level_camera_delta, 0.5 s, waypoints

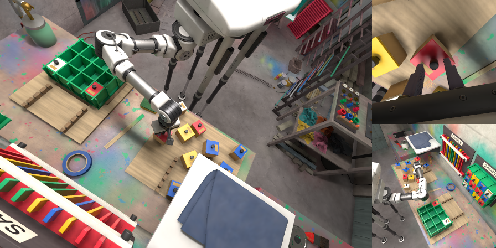R 65 762 254, 0 100 0, -92 0 -39, 36. Base. Camera 1753, 21 91 36, 97 -22 0

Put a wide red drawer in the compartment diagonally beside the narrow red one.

R500515500500500500464 B500500500
